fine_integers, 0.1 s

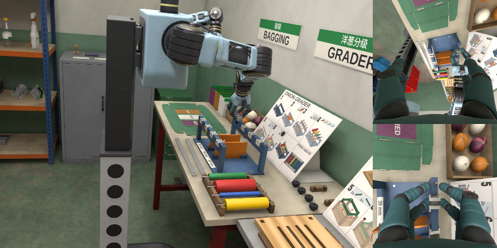R 444 226 149, 16 45 -88, 98 1 18, 14, tips 19 -15 131, 19 15 131, -19 16 131, -19 -16 131. L 334 369 360, -8 -38 -92, 98 -21 0, 112, tips 19 66 131, 19 -66 131, -19 -66 131, -19 66 131. Base. Camera -126 -1148 620, 22 91 -35, 98 -20 10
44403,22576,14913,-19696,-20791,-6595,1444,1867,-1522,13104,1857,1542,13067,-1857,1607,13093,-1857,-1607,13109,33389,36943,36012,22164,17943,-4510,11170,1858,6610,13105,1857,-6607,13105,-1857,-6607,13105,-1857,6613,13102,0,0,0

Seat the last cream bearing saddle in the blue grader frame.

44654,22765,14665,-19879,-20820,-5569,1451,1868,-1460,13127,1857,1550,13062,-1857,367,12607,-1857,-283,12611,33394,36973,35999,22158,17939,-4512,11170,1858,6610,13105,1857,-6607,13105,-1857,-6607,13105,-1857,6613,13102,-15,-3,1
